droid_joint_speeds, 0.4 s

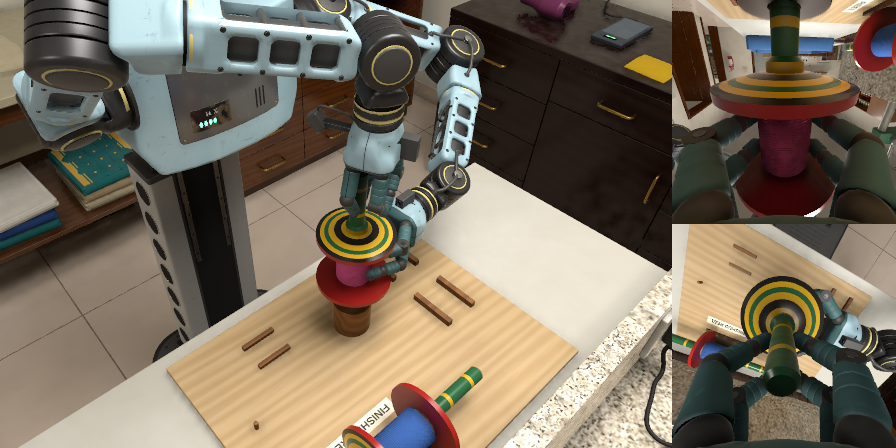R joints 134 8 -118 84 -43 79 126, 440 11 279, -2 1 -100, -43 90 1, 15, tips 18 -17 130, 19 14 130, -19 5 127, -19 -5 127. L joints 58 58 -86 110 1 33 -30, 420 9 171, 8 -100 0, 100 8 -1, 47, tips 19 32 131, 19 -31 131, -19 -31 130, -19 32 131. Torso joints 688. Base. Camera 831 -404 769, -55 49 -68, 66 75 1

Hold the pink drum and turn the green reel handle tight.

[0.08, 0.00, -0.10, 0.03, 0.10, -0.06, 0.53, 1.00, 0.000, 0.000, 0.000, 0.000, 0.000, 0.000, 0.000, 0.000, 0.000, 0.000, 0.000, 0.000, 0.00, 0.00, 0.00, 0.00, 0.00, 0.00, 0.00, 0.71, 0.000, 0.000, 0.000, 0.000, 0.000, 0.000, 0.000, 0.000, 0.000, 0.000, 0.000, 0.000, 0.000, 0.000, 0.000, 0.000]
